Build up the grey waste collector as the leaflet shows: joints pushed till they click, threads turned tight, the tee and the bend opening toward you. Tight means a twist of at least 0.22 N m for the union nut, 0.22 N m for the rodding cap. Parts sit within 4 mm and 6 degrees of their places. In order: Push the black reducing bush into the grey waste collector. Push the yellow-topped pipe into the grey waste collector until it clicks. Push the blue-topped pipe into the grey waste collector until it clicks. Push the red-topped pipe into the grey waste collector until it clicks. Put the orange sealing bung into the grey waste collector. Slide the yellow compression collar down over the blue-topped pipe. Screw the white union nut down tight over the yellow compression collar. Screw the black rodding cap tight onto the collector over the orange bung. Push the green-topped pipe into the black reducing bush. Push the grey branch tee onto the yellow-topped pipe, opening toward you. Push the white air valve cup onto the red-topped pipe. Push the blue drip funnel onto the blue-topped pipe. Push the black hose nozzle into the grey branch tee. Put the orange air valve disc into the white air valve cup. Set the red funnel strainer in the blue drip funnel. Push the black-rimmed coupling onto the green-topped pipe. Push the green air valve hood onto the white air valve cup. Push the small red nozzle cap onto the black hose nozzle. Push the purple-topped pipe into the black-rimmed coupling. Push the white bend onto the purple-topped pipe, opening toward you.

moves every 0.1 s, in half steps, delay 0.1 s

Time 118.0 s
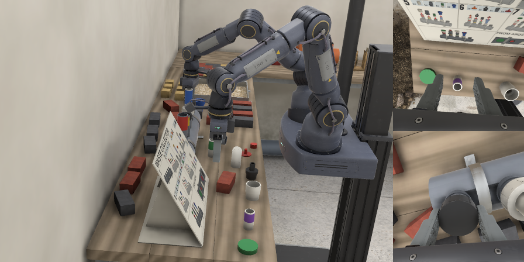C523 R500681759500600500471499404052e556582721 L522655572500600500507500600043e586559600

R503498500500512500500
hold
hold
hold
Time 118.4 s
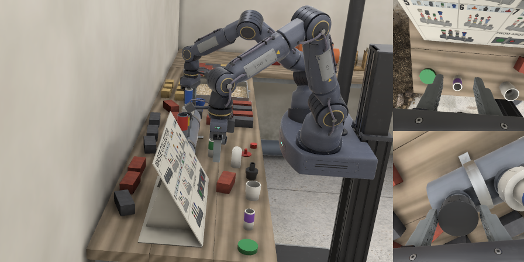C523 R500681758500600500459499409065e556582720 L522655572500600500507500600043e586559600

hold
R502500501500492500500
R504500501500480500500
R504498501500462500500
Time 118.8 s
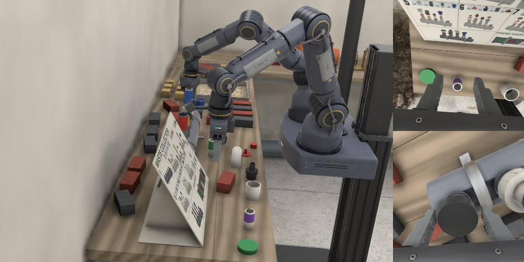C523 R500681758500600500463500407065e556582720 L522655572500600500507500600043e586559600

R503498503500444500500
R502498501500420500500
R502498501500404500500
R502500501500392500500
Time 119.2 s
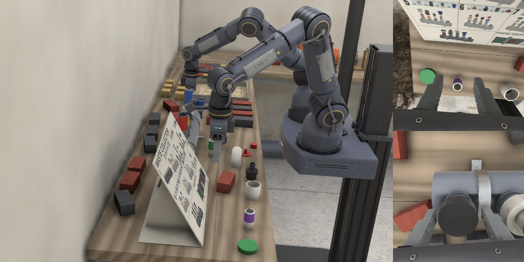C523 R500681758500600500510500401065e557580724 L522655572500600500507500600043e586559600

R502500501500386500500
R502500501500382500500
R502498501500382500500
R503498500500384500500
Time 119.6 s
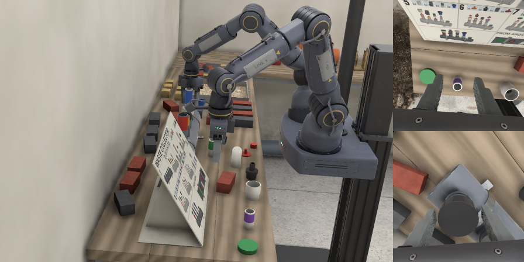C523 R500681758500600500581500441065e559577732 L522655572500600500507500600043e586559600

R502498501500382500500
R502498501500380500500
R502498501500384500500
R503500500500384500500
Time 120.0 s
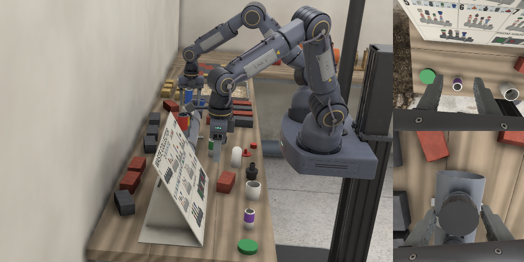C523 R500681758500600500597500523065e561576740 L522655572500600500507500600043e586559600

R503500500500382500500
R502498501500382500500
R502498501500384500500
R503500500500380500500
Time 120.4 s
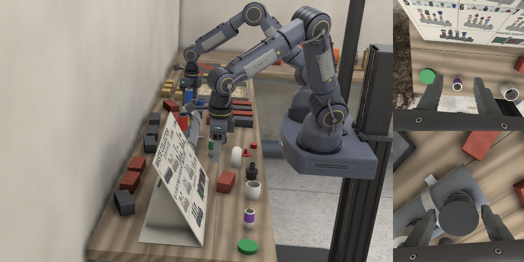C523 R500681758499600500547500588065e563575748 L522655572500600500507500600043e586559600

R504500501500382500500
R503498503501390498500
R502498501501396498500
R500498500500410500500
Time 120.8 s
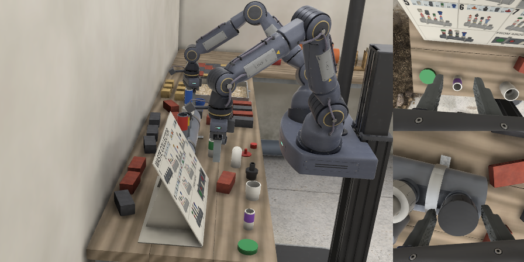C523 R500681759500600500465500594065e565576756 L522655572500600500507500600043e586559600

R503500500500432500500
R503500500500454500500
R503498500500470500460
R502498501500486500460
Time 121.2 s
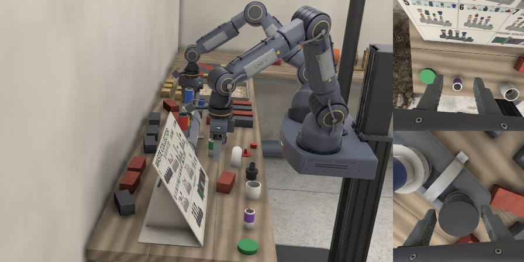C523 R500681758500600500428500569065e565578760 L522655572500600500507500600043e586559600

R503498500500496500460
hold
R503498500500502500460
R503500500500502500490
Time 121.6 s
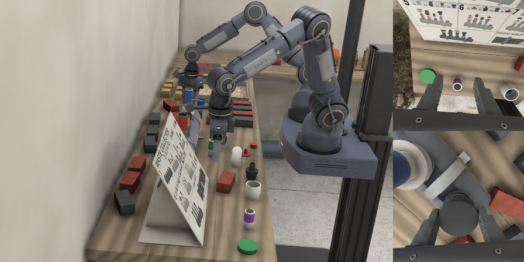C523 R500681759500600500425500566052e566578760 L522655572500600500507500600043e586559600

R503498500500500500490
R503498500500500500490
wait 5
R503498500500508500504
R503498500500518500500
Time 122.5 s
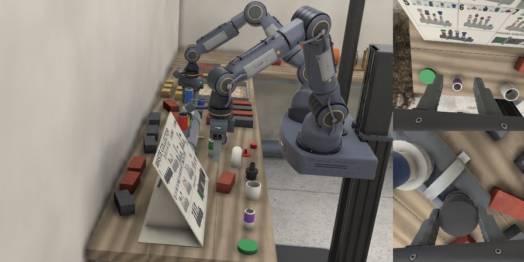C523 R500681759500600500425500567051e566578760 L522655572500600500507500600043e586559600

R503500500500534500500
R503500500500550500500
R503500500500570500500
R503500500499588502500
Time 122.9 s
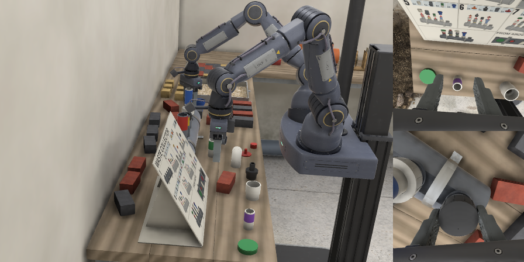C523 R500681759500600500448500586052e565577758 L522655572500600500507500600043e586559600

R503500500499598502500
R503500500499604502500
R502500501499608502500
R502500501499606502500
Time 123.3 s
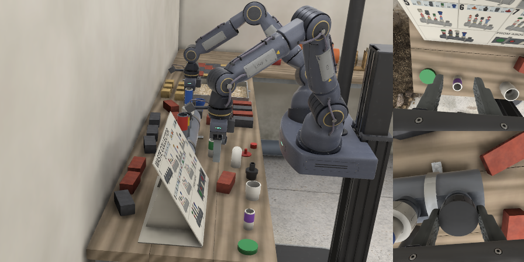C523 R500681758500600500518500598052e564576753 L522655572500600500507500600043e586559600

R502500501499606502500e489500461
R502500501499606502500
R502500501499608502500
R502500501499606502500
